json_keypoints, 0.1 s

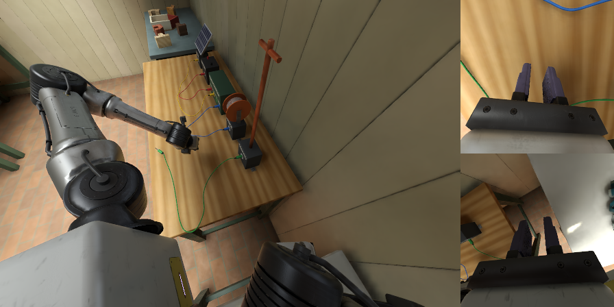R 296 -30 337, 43 -21 -88, -44 -90 0, 23. L 219 524 82, 19 34 -92, 87 -49 0, 23. Base. Head 63 57. Camera 192 62 679, 25 48 -84, 89 -45 0
{"right": {"points": [244.4, -5.3, 442.9, 305.2, -10.7, 337.4, 286.5, -49.2, 337.2]}, "left": {"points": [196.2, 482.6, 191.8, 238.0, 513.4, 81.5, 200.6, 534.2, 81.5]}, "base": [0.0, 0.0, 0.000], "head": [1.099, 1.000]}

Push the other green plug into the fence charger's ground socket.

{"left": {"points": [178.2, 495.6, 189.8, 214.0, 533.2, 79.6, 173.6, 547.2, 79.5]}}
